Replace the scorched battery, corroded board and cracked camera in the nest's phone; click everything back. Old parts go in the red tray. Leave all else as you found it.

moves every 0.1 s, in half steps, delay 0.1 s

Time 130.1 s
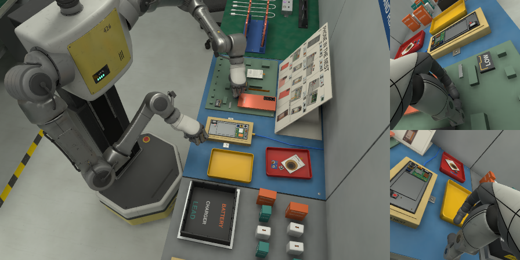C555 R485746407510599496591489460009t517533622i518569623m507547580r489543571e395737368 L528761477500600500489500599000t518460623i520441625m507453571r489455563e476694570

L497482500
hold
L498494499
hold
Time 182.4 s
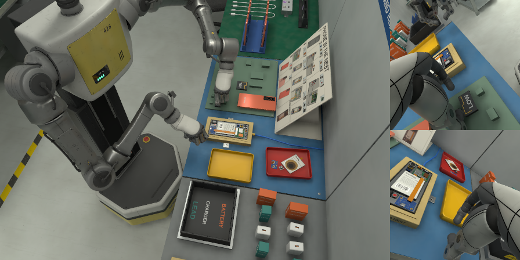C555 R485746407510599496591489460009t517533622i518569623m507547580r489543571e395737368 L511755465500600500520500598023t515477622i517422623m507453580r489456571e484691567

L489524502
L493524500
L496520499
L497512500
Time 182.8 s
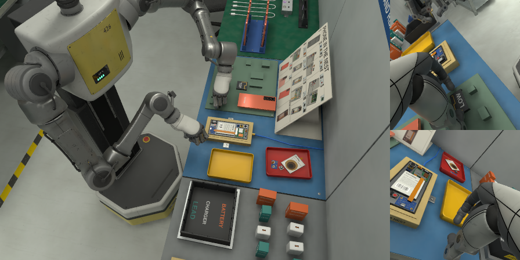C555 R485746407510599496591489460009t517533622i518569623m507547580r489543571e395737368 L509760465500600500521500598023t515477622i517422623m507453580r489456571e482694567

L497506500501500498500
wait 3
Lt500497500i500503500
L498496499t501495500i501505500
hold
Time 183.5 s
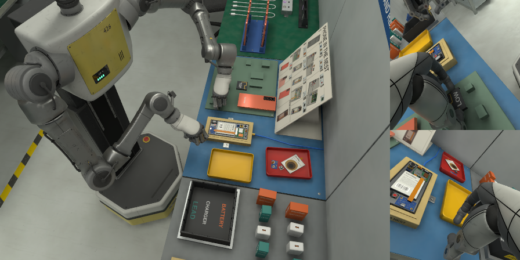C555 R485746407510599496591489460009t517533622i518569623m507547580r489543571e395737368 L509762465500600501521499598022t515476622i517423623m507453580r489456571e481695567

Lt500498500i500502499
Lt500496499i500504498m500500498r500500498
Lt500496499m500500497r500500497
Lt501494499i501505499m500500496r500500497
Lt500494499m500500497r500500497
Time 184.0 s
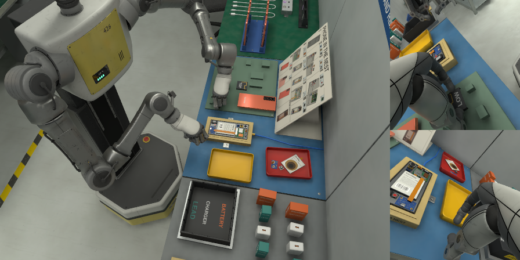C555 R485746407510599496591489460009t517533622i518569623m507547580r489543571e395737368 L510762465500600501521499598020t515475622i517425623m507453578r489456570e481695567

Lt500494499m500500498
Lt500494499m500500498r500499498
L497496500
L497494500
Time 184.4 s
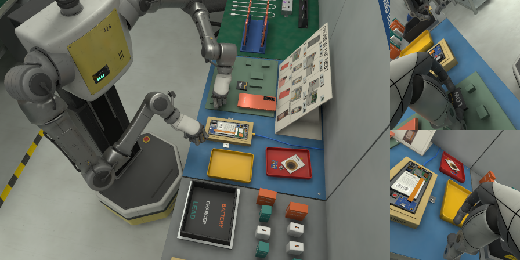C555 R485746407510599496591489460009t517533622i518569623m507547580r489543571e395737368 L510762465500600501521499598020t515475622i518425623m507453575r489456567e481695567

L497492498
L497490498
L498486499t501493498i501507498m500500499r500500499
L498482499t501492498i501508498m500500498r500500498
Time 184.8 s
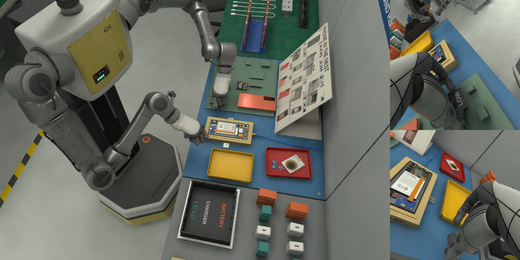C555 R485746407510599496591489460009t517533622i518569623m507547580r489543571e395737368 L509760465500600501521499598019t516474622i518425623m507453574r489455566e482694567

L497486500
L497492500t501490498i501510497m500499498r500499498
Lt501489497m500499498r500499498
Lt501488497i501511496m500499498r500499498
